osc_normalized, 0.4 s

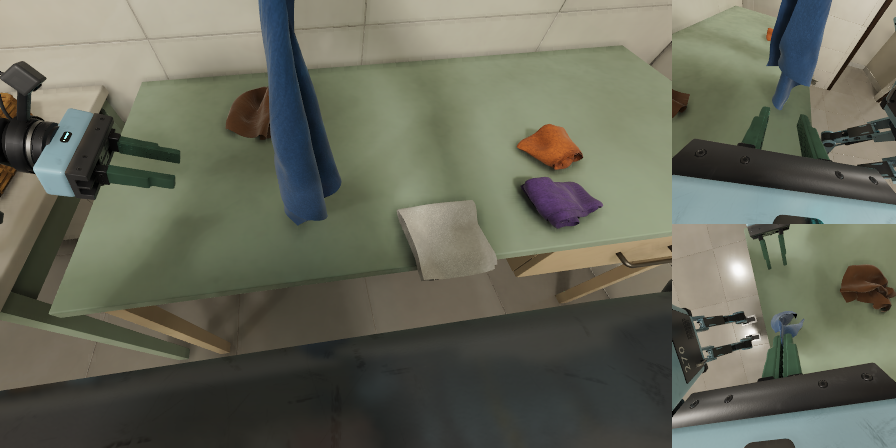R 493 -23 1229, 1 32 -95, 100 1 1, 2. L 498 191 987, 1 -91 -42, -100 -1 0, 39. Base. Head -8 58. Camera 187 -10 1281, 52 -7 -85, -14 -99 0

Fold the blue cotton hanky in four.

[0.000, 0.000, 0.000, 0.000, 0.000, 0.000, 1.00, 0.000, 0.000, 0.000, 0.000, 0.000, 0.000, 0.28, 0.000, 0.000, 0.000, 0.000, 0.000]
